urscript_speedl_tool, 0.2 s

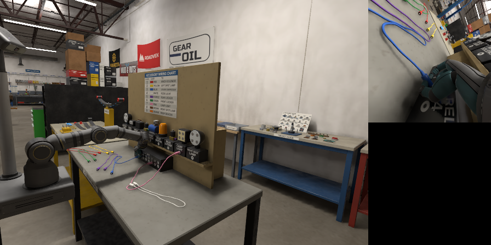R -314 479 1374, 10 97 22, -67 -10 74, 2, tips 22 28 90, 16 48 91, 5 38 53. Base. Camera 1383, 1 15 99, 100 -4 0

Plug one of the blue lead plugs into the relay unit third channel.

speedl(in_tool([0.010, 0.000, 0.000, 0.00, 0.00, 0.00]), a=5)
rq_move(255)
set_thumb([0.015, -0.060, 0.030])
set_index([-0.009, 0.057, 0.037])
set_middle([0.000, 0.000, 0.000])
set_base([0.002, 0.000, 0.00])
